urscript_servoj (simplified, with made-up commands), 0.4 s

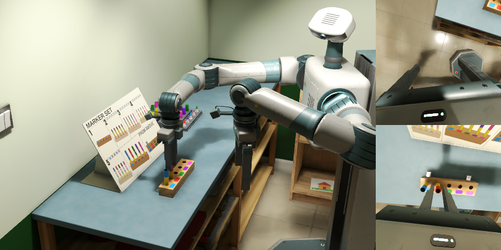R joints 88 3 -87 72 -93 92 -85, 657 75 900, 0 0 -100, -45 -89 0, 28. L joints 143 74 -123 117 110 -100 41, 446 453 1082, 0 0 -100, 0 -100 0, 128. Torso joints 649. Base. Camera 655 1699 1836, -3 -90 -43, -100 4 0
right: servoj([1.5325, 0.0485, -1.5139, 1.2483, -1.6300, 1.6102, -1.4818])
right: rq_move(199)
left: servoj([2.5000, 1.2861, -2.1489, 2.0396, 1.9265, -1.7516, 0.7132])
left: rq_move(0)
set_torso([0.649])
set_base([0.000, 0.000, 0.0000])

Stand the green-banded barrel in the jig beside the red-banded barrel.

right: servoj([1.6407, 0.1243, -1.4523, 1.2977, -1.5430, 1.7103, -1.5000])
left: servoj([2.5001, 1.2851, -2.1487, 2.0401, 1.9271, -1.7514, 0.7145])
set_base([0.000, 0.000, 0.0001])
